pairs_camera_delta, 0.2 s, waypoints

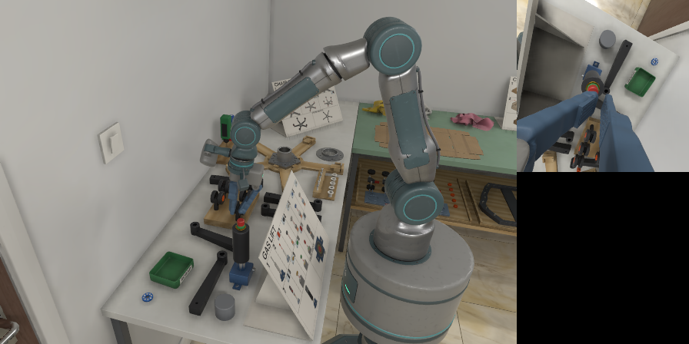R -65 103 1079, -14 84 53, -98 -20 7, 10. Base. Camera 908, 1 -86 -52

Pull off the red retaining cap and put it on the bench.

position x=-20 y=-7 z=+12 rotation rx=+0.0 ry=+0.3 rz=-0.4 | base forward=+0 left=+0 turn_left=+0.0
